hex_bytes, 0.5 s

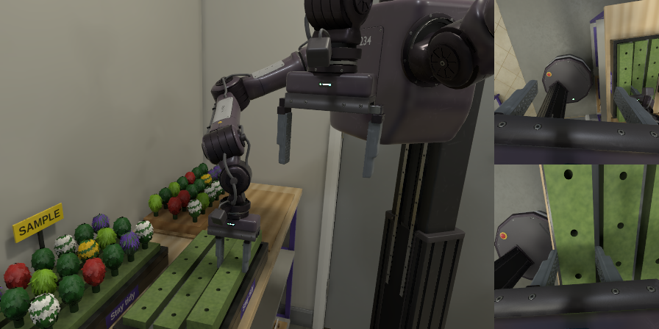R -23 445 714, -2 100 -8, -96 0 27, 49. L 112 129 477, 0 100 0, -88 0 48, 110. Base. Camera 546, 1 28 96, 100 -2 0

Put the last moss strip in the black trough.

7F38098657FD7F6830A1B800800800800800800000800800800
